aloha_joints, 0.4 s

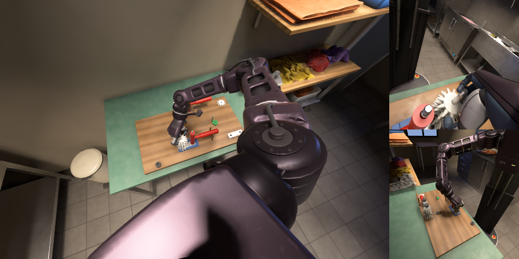R joints 62 53 -99 94 114 -57 -77, 350 -167 112, -20 -6 -98, -25 97 -1, 31, tips 12 10 91, 13 69 92, 5 37 62, -9 34 55, -18 33 49. Torso joints 810. Base. Head -39 62. Camera 101 -44 712, 37 -30 -88, -64 -77 0
[1.090, 0.932, -1.734, 1.645, 1.984, -0.991, -1.343, 0.38, 0.012, 0.010, 0.091, 0.013, 0.069, 0.092, 0.005, 0.037, 0.062, -0.009, 0.034, 0.055, -0.018, 0.033, 0.049, 0.810, 0.000, 0.000, 0.000, -0.688, 1.075]

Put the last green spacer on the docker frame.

[1.098, 0.940, -1.731, 1.660, 1.983, -0.997, -1.333, 0.40, 0.012, 0.008, 0.092, 0.012, 0.070, 0.091, 0.005, 0.037, 0.062, -0.009, 0.034, 0.056, -0.018, 0.033, 0.050, 0.810, 0.000, 0.000, 0.000, -0.688, 1.075]
